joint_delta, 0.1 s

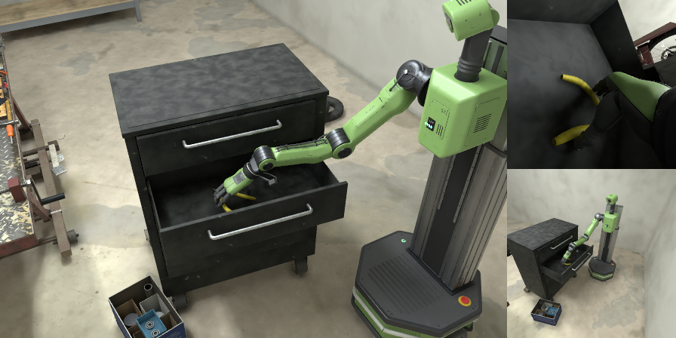R joints 35 16 62 -57 -14, 666 -367 18, 0 -37 -93, 100 3 -1, 96, tips 15 -14 122, 21 109 123, 4 107 125, -12 106 121. Torso joints 581. Camera 1138 836 1200, -33 -70 -63, -90 44 -3

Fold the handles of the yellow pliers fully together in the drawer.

R500500500500500493t500508502i500487502m500489500r500489500
